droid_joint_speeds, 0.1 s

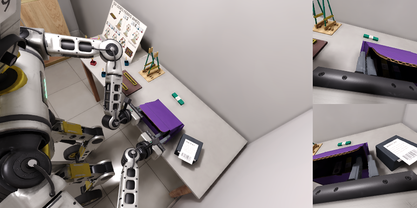R joints 43 59 -86 121 -27 -48 94, 470 -162 98, 89 28 -36, 30 -95 0, 16. L joints 81 -7 -131 99 26 -107 142, 446 19 86, 89 28 -35, 30 -95 0, 2. Torso joints 339. Base. Camera 248 -371 783, 31 46 -83, 91 -40 11

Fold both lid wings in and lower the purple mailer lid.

[0.59, 0.31, -0.07, 0.88, 1.70, -0.54, -1.00, 0.86, 0.00, 0.00, 0.00, 0.00, 0.00, 0.00, 0.00, 1.00, 0.000, 0.000, 0.000, 0.00]
